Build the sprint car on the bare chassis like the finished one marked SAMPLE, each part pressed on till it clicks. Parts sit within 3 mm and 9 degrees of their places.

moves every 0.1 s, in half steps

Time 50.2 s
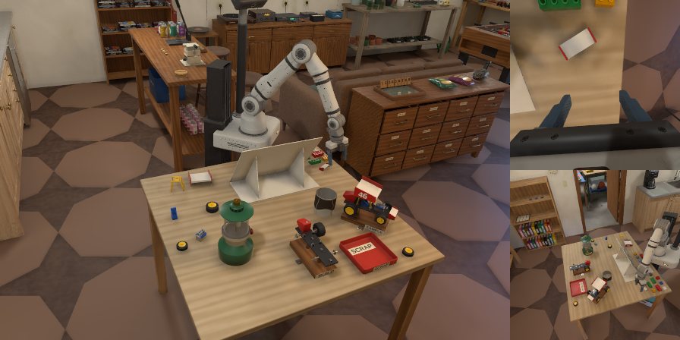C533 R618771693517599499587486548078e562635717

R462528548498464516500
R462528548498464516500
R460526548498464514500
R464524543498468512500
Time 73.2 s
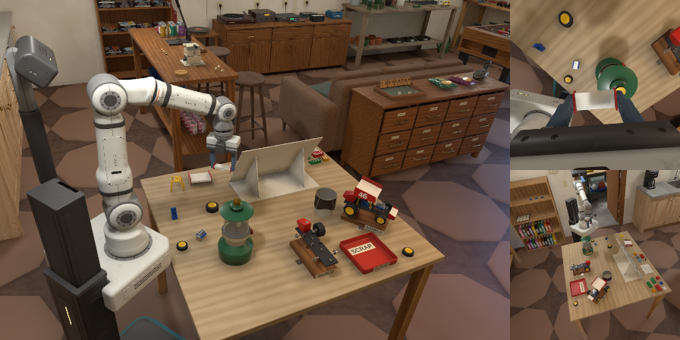C533 R480698552500600500598500478064e401614510

hold
R498500500
hold
hold
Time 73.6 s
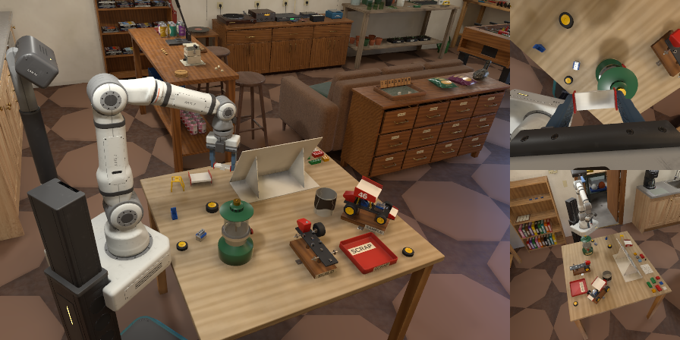C533 R480698553500600500598500479064e401614511

hold
hold
hold
R508502497500504500500 B500500500
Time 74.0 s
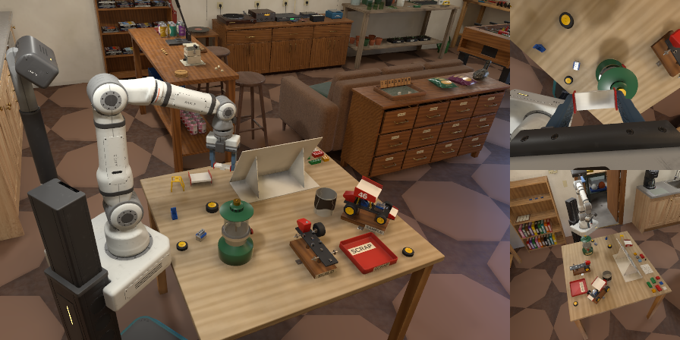C533 R480698554500600500598500479064e401614511

R518506496500510500500
R533514491498520502500
R544520484498528502500
R556524480498536500500
